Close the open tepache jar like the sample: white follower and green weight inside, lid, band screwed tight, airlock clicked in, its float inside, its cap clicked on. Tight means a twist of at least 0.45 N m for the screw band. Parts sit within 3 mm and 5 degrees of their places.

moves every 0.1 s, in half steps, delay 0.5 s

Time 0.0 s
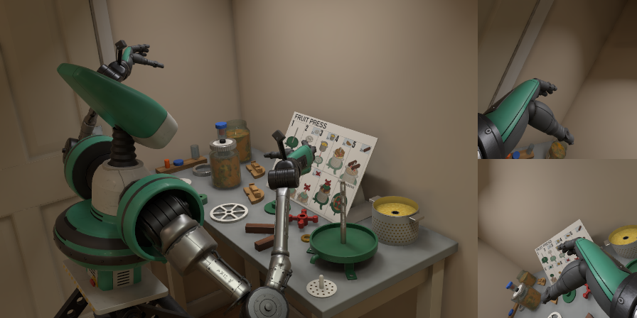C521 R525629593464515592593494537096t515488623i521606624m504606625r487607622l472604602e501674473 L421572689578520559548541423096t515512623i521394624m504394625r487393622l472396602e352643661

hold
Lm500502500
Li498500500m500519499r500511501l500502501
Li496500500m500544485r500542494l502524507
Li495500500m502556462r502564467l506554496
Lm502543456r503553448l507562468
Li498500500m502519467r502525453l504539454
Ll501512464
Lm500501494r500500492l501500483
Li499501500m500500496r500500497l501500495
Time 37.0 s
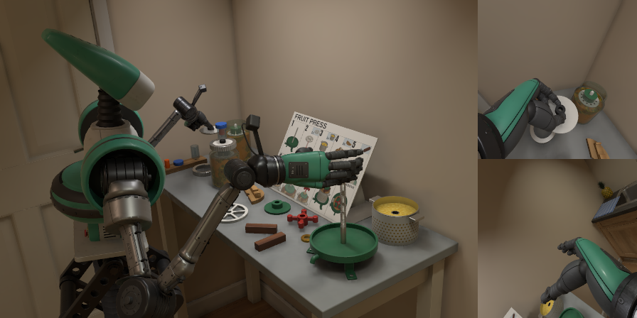C521 R544601509559515579580494441096t515488623i521606624m504606625r487607622l472604602e441660471 L459655744559574532549500413009t515471624i516438625m507455563r490458557l478458551e380671676

L509502525
L504504507500502500500
L500502500t501490498i501510497m500499499r500499499l500500499
Lt501494499i501506498r500499500
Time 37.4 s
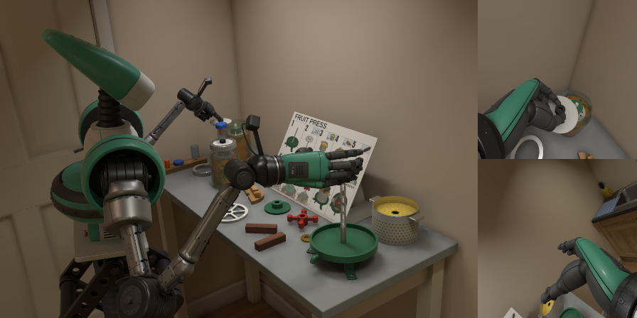C521 R544601509559515579580494441096t515488623i521606624m504606625r487607622l472604602e441660471 L468653762564574520530499405009t515470624i516438625m507455563r489458556l478458551e385663685

Lt501495499i501505499m500500501r500500501l501501501
hold
Lm500501503r500501502l501501502
hold
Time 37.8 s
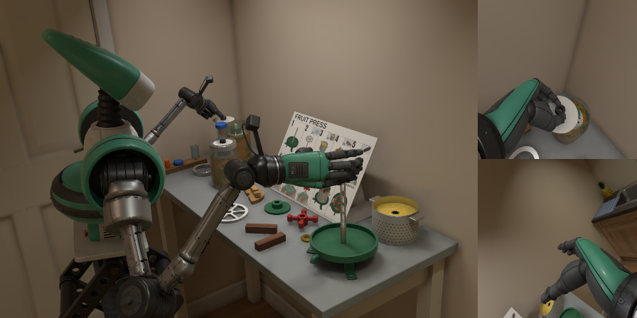C521 R544601509559515579580494441096t515488623i521606624m504606625r487607622l472604602e441660471 L470653766565574517525499403009t515470624i516438625m507455563r489458556l478458551e387661687

hold
L518504506500500498500
L536508517
L550508522499498496500
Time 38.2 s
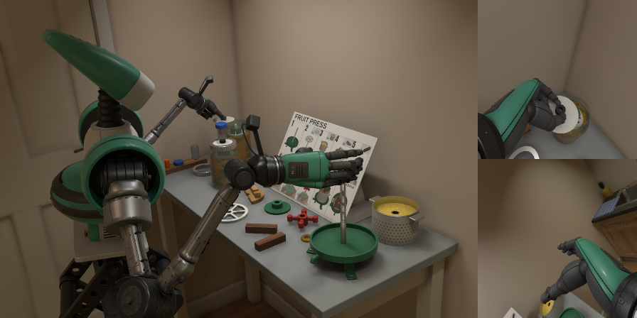C521 R544601509559515579580494441096t515488623i521606624m504606625r487607622l472604602e441660471 L470653766565574517525500403010t516471624i516438626m507455564r490458557l478459552e387661687

L550510524501498496500t501494499i501507498
L536514517t501492498i501508497
L520516508t501491498i501509497m499500499r500499499l500499499
L507516503500500498500t501492498i501507498m500500498e498500498
L500516500t500494499i500505499m500500499
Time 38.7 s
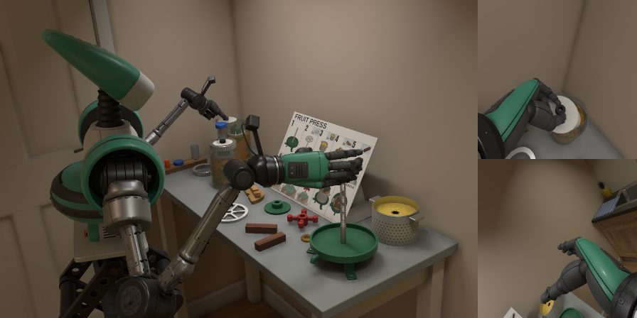C521 R544601509559515579580494441096t515488623i521606624m504606625r487607622l472604602e441660471 L473654767566573516525499403010t516471624i516438626m507456566r490458558l478459553e389660688

Ll501500501
Lm500500501r500501501l501501501
Lt501492498i501507498
Lt500491498i501508498r500500499
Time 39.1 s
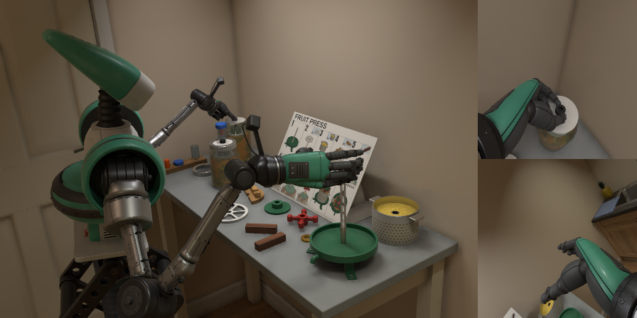C521 R544601509559515579580494441096t515488623i521606624m504606625r487607622l472604602e441660471 L481657771567572517526499403009t516471624i516438625m507456565r490458558l478459553e395658689

Lt500493498i501506498m500500499l500500499
Lt500498500i500502500m500500499r500500499
L500500500t500501500i500499500m500500499r500500501l500499500
Lt500502500i500498500m500500501r500500501l500500501
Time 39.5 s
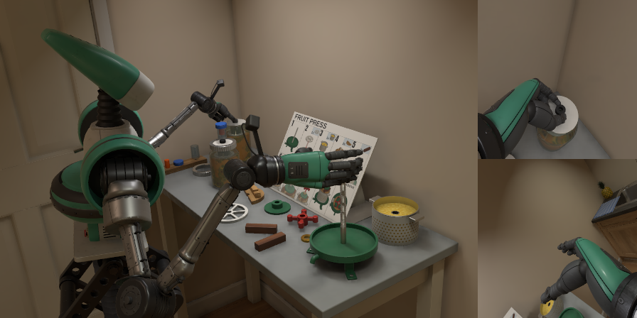C521 R544601509559515579580494441096t515488623i521606624m504606625r487607622l472604602e441660471 L481659771568571517526499403010t516471625i515438625m507456565r490458558l479459553e394659689

Lt500502500i500498500m500500501
Lt500503500i500497500
Lt500505500i500493500m500500501r500501501l501500501
Lt499504500i499493500m500499503r500500503l500500502
Lt499502500i499493500m499500504r500499504
L498498500t499502500i499494500m499500506r500500504l501502503
L487488499t499502500i499494500m500500504r500500502l501502503
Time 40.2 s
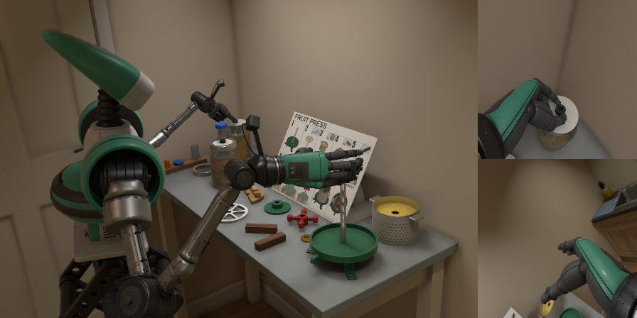C521 R544601509559515579580494441096t515488623i521606624m504606625r487607622l472604602e441660471 L481659771568572517526498403012t516473625i516437625m507456565r490458558l478459553e394659689

L476476495m500500502r500500502l501501503
L472470494502502500500i500501500m500500502r500500502l500500502
L474474493t500499500l500500502
L485484495m500500502r500501501
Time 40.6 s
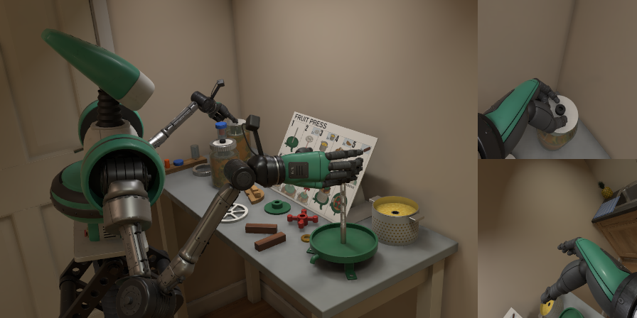C521 R544601509559515579580494441096t515488623i521606624m504606625r487607622l472604602e441660471 L481659771568572517526498403020t516477625i515430625m506455568r490457561l478459555e394659689

Li500502500
Lm500500501r500501501
Lm500501501r500501501
Lt500501500
